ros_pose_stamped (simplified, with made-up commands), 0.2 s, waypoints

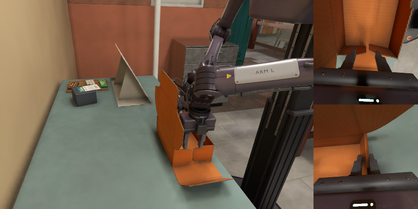R 417 -101 845, 52 0 -86, -2 -100 -1, 16. L 408 123 864, 1 -6 -100, -100 4 -1, 47. Base. Camera 694 659 1314, -24 -86 -45, -97 25 4
right_pose: {position: {x: 0.4171, y: -0.1014, z: 0.8452}, orientation: {x: -0.964, y: 0.009, z: -0.267, w: 0.004}}
right_gripper: {position: 0.0162}
left_pose: {position: {x: 0.4076, y: 0.1230, z: 0.8644}, orientation: {x: 0.691, y: -0.722, z: 0.024, w: 0.015}}
left_gripper: {position: 0.0472}
base: {forward: 0.0000, left: 0.0000, turn_left: 0.000}

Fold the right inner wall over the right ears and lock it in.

right_pose: {position: {x: 0.4159, y: -0.1063, z: 0.8223}, orientation: {x: -0.966, y: 0.017, z: -0.257, w: -0.005}}
right_gripper: {position: 0.0136}
left_pose: {position: {x: 0.4057, y: 0.1240, z: 0.8582}, orientation: {x: 0.693, y: -0.720, z: 0.017, w: 0.019}}
left_gripper: {position: 0.0475}
base: {forward: 0.0000, left: -0.0001, turn_left: -0.001}
